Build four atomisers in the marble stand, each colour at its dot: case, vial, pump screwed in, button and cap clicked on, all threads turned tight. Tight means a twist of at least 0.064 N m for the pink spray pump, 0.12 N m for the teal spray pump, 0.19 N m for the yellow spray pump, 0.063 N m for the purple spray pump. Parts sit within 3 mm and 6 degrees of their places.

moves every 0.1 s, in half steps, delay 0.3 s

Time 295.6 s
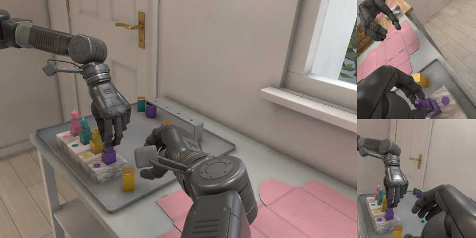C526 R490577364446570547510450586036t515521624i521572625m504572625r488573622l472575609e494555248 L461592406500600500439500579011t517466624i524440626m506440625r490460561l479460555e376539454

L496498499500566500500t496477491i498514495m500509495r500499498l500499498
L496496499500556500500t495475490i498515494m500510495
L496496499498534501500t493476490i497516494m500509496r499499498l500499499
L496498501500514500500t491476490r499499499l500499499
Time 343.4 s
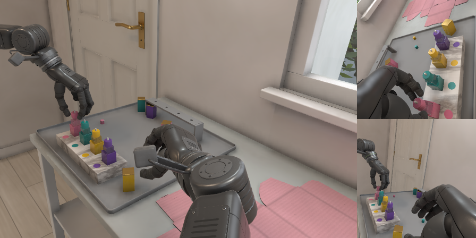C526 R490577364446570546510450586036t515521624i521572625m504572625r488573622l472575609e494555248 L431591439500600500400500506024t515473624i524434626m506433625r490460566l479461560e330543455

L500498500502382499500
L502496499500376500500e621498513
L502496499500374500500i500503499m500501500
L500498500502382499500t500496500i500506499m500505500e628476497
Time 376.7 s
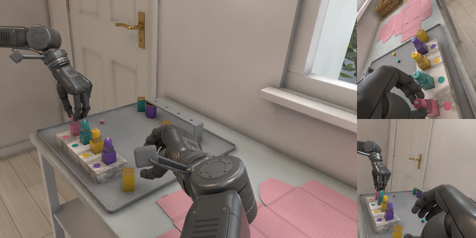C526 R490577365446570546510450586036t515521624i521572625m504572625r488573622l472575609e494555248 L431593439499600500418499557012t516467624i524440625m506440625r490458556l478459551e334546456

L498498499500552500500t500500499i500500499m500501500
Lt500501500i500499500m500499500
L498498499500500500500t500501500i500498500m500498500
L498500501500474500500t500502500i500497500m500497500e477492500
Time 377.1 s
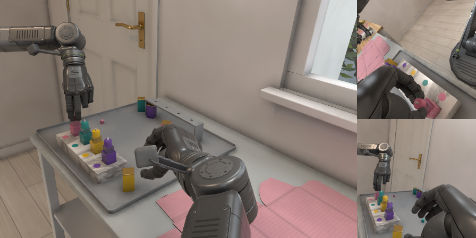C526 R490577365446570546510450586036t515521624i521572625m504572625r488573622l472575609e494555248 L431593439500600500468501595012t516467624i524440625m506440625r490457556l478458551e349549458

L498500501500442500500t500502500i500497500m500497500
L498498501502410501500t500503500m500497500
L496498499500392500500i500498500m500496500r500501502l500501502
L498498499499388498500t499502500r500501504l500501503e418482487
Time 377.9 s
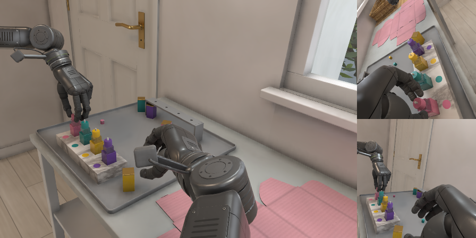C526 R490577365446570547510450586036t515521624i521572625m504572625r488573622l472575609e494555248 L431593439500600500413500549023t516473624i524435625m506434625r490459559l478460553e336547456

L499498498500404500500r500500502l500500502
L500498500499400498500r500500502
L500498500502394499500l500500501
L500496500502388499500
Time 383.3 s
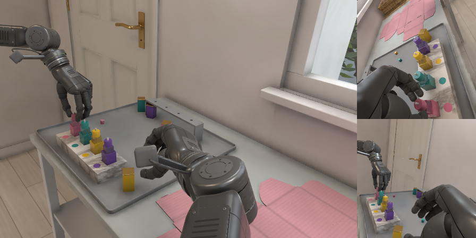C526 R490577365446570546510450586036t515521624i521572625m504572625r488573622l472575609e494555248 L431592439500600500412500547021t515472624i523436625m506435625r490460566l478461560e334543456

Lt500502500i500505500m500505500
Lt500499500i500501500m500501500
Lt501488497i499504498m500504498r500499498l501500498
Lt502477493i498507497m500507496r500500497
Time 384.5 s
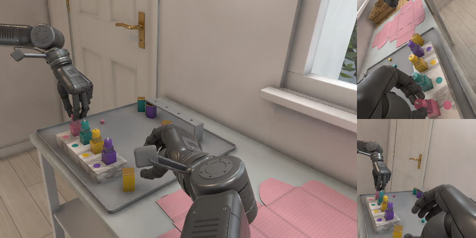C526 R490577365446570546510450586036t515521624i521572625m504572625r488573622l472575609e494555248 L431592439500600500421500562011t517467624i524441625m506442625r490460560l479460555e336544456

L498498499500564500500t496479492i498513495m500508496l500499498
L498498499500550500500t494477491i498515494m500508496r499499499
L498498499500530500500t491478491l500499499
Lr500498499
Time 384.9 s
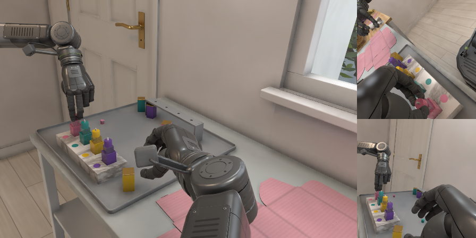C526 R490577365446570546510450586036t515521624i521572625m504572625r488573622l472575609e494555248 L431592439500600500457500590009t522466624i523440626m506444624r490459557l478459552e346545458

Lt488479491
hold
Lt493482493i497514495m500506497
Lt494491498i499506498m500503499
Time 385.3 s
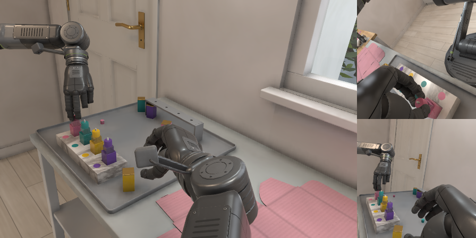C526 R490577365446570546510450586036t515521624i521572625m504572625r488573622l472575609e494555248 L431592439500600500474500597008t523465623i524440626m505445624r490457556l478458551e352546458

Lt500501500i501500500m500499500
Li500499500
Lt499502500i500498500m500497500
Lt499502500i499498500m500497500
Lt499504500i500496500m500495500
Lt494506500i500495499m501491501r500502504l500502504
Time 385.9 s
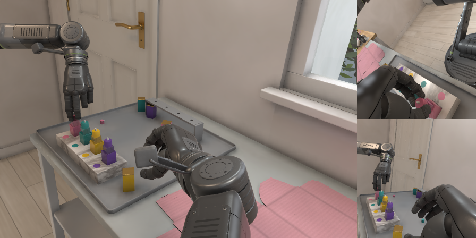C526 R490577364446570546510450586036t515521624i521572625m504572625r488573622l472575609e494555248 L431592439500600500474500597010t525467624i525439626m505445624r490457556l478458551e352546458

Lt493504500i500497499m501492501r500501504l500501503
Lt494502501m501495501r500502507l501502505
Lt496500500l500500503
Lt498500500r500501505l500500503
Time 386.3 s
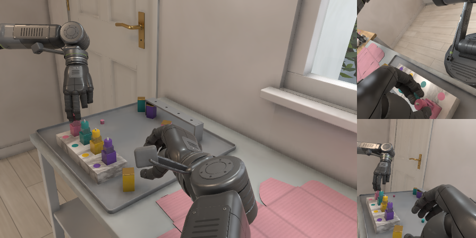C526 R490577364446570546510450586036t515521624i521572625m504572625r488573622l472575609e494555248 L431592439500600500474500597017t524470624i524435626m505440624r490457556l478458551e352546458

Lt498500500r500500502l500500502
Lr500500502l501501503
hold
hold
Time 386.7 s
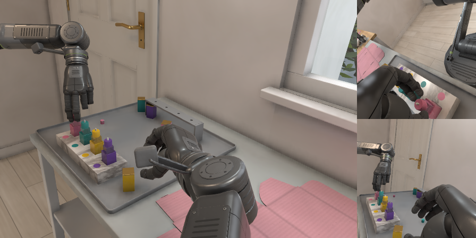C526 R490577365446570546510450586036t515521624i521572625m504572625r488573622l472575609e494555248 L431592439500600500474500597024t516473624i524433625m506434625r490460564l478460556e352546458

L498472499
L498448499
L498452501
L498478501
hold
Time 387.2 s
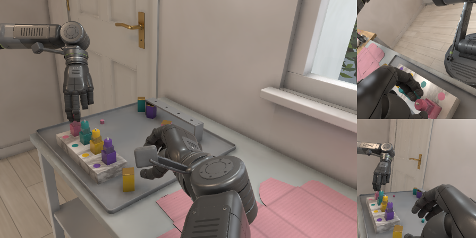C526 R490577365446570546510450586036t515521624i521572625m504572625r488573622l472575609e494555248 L431592439500600500474500597025t515473624i524433625m506434625r490460566l479461560e352546458

hold
L498498499
Lt500504501i499494502m500503498
Lt500516502i498482503m499516486
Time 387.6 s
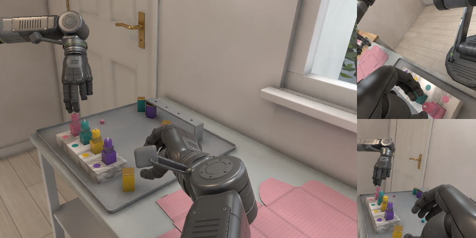C526 R490577365446570546510450586036t515521624i521572625m504572625r488573622l472575609e494555248 L431585439500600500474500597025t515473624i524433625m506434625r490460566l479461560e353544458

Lt500529501i495471501m499521470
Lt500532498i495470497m500518461
Lt500523496i494480495m501507470
Li496491497m501500482
Lm501499492
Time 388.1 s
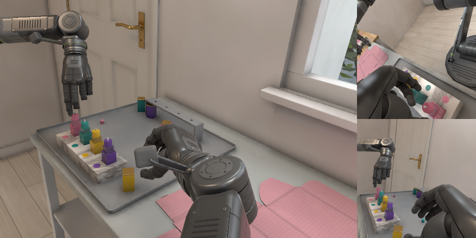C526 R490577364446570546510450586036t515521624i521572625m504572625r488573622l472575609e494555248 L431585439500600500474500597042t515489627i522414628m505450608r490460566l479461560e352544458

Lm500500496
hold
Lm500500499
hold
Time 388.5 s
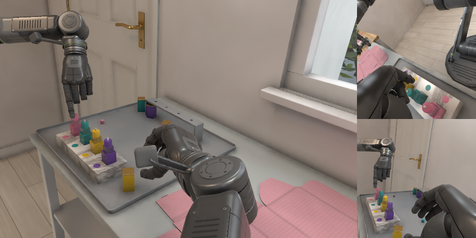C526 R490577365446570546510450586036t515521624i521572625m504572625r488573622l472575609e494555248 L431585439500600500474500597071t515512623i516395624m506456576r490460566l479461560e352544458

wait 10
L502494516501496498500t500489502i499504502e498492501
L506492538502490493500t500483502i499510502e492492500
L511504563505482486500t500484501i499511501e485500500
L515522579506476482500t500488500i500513500e479512499
L517538587509472481500t500488500i500511500e477518498
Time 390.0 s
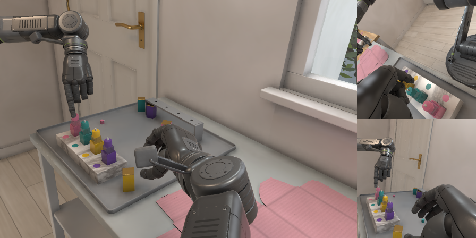C526 R490577364446570546510450586036t515521624i521572625m504572625r488573622l472575609e494555248 L431585440501600500473500596064t515506624i515398625m506456574r490460566l479461560e352543458

L516546585511470480500t500486500i500511500e479522499
L517550578511472480500t500487500i500512500e479522497
L514552569510474483500t500490500i500512500
L511546551509482485500t500492500i500512500
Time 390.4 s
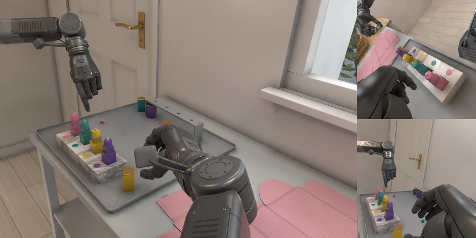C526 R490577365446570546510450586036t515521624i521572625m504572625r488573622l472575609e494555248 L435590456511599505458500591038t515488624i515414625m506456574r490460566l479461560e349545458

L507538533506488490500t500502500i500503500
L502522516505494495500t501494499i501508499m500500499r500500499l500500499
Lt500499500i500503500m499500500r499500500l500501500
L499498498t500496500i500505500m500500501l500500501
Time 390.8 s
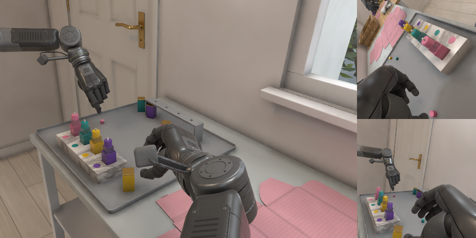C526 R490577365446570546510450586036t515521624i521572625m504572625r488573622l472575609e494555248 L438599468520597513444500583018t515475625i515429626m506457574r490460566l479461560e346549458

Lt500495499i500505499m500499500l500499500
Lt501484496i502516496m500500497r500500497l500499498
Lt500498500i500503500m499500500r501500500l501500500
Lt501493498i501507498m500500499r500499499l501500499
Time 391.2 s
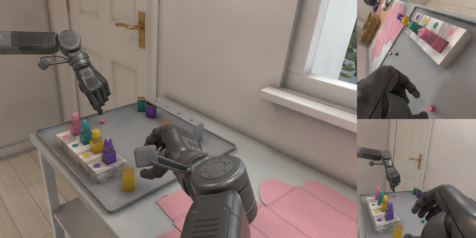C526 R490577365446570546510450586036t515521624i521572625m504572625r488573622l472575609e494555248 L439601470521597515443500582013t515473624i515433625m506457574r490460566l479461560e346550457

L499496498t500508502i499492502m500500502r500500501l500500501
Lr500500501
Lt499507502
L499498498
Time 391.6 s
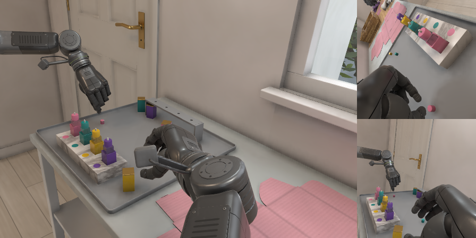C526 R490577365446570546510450586036t515521624i521572625m504572625r488573622l472575609e494555248 L439601470521597515443500582000t516464622i516442623m506456573r490460565l479461559e346550457

hold
hold
L502518501
L505536505
L508546506
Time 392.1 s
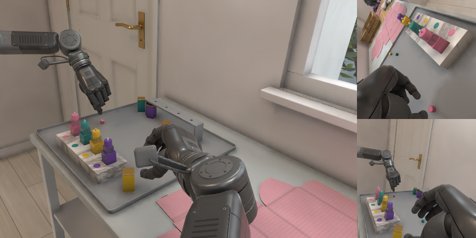C526 R490577365446570546510450586036t515521624i521572625m504572625r488573622l472575609e494555248 L439601469521597515443500582011t515472625i516435625m506456574r490460566l478461560e346550457

L508538506
L507530504
L505522503
L502514499
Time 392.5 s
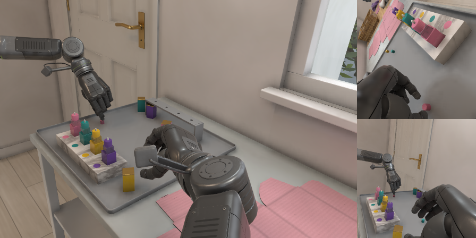C526 R490577365446570546510450586036t515521624i521572625m504572625r488573622l472575609e494555248 L440608470521597515443500582011t515472625i516435625m506456574r490460566l478461560e348553457

hold
hold
Lt500496500i499502500
Lt500493500i500504500
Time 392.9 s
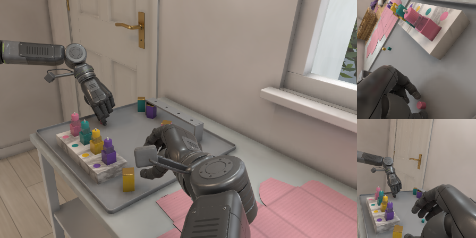C526 R490577365446570546510450586036t515521624i521572625m504572625r488573622l472575609e494555248 L441612471521597515443500582011t515472625i516435625m506456574r490460566l478461560e350555457

Li500505500
Lt501493500i501506500
Lt500494500i501506500
Lt500495500i501507500
Lt500498499i501505499
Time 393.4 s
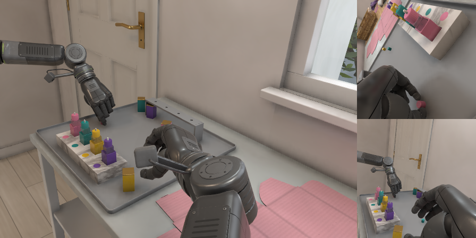C526 R490577364446570546510450586036t515521624i521572625m504572625r488573622l472575609e494555248 L441612471521597515443500582004t515466625i515437626m506456574r490460566l478461560e350555457

Lt500494497i501509497m500500498r500500498l501500499
Lt501493497m500500497r500500497l501500497
Lt501491498i502510497m500500497r500500497
Lm500500497r500500497l500500497
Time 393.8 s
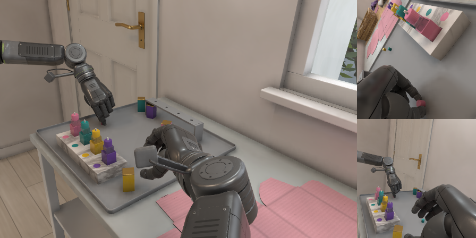C526 R490577364446570547510450586036t515521624i521572625m504572625r488573622l472575609e494555248 L441612471522596515443500582001t515464625i516439627m506456574r490460566l478461559e350555457

Lm500500497r500500497
Li501510497m500500497r500500497l500500498
hold
L496488499500496500500m500500497r500499498l500499498
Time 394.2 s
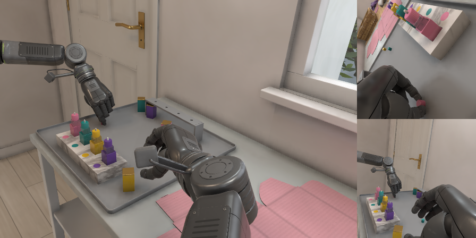C526 R490577364446570547510450586036t515521624i521572625m504572625r488573622l472575609e494555248 L442612471522596515443500582000t515463625i516440626m506456570r490460562l479460556e350555457

L494466493500492500500e486478502
L492442477500484500500t500493498i501509498m500500498
L486428454500472500500t500494498i501507498r499499500
L479430437500462500500m500500501l500500501
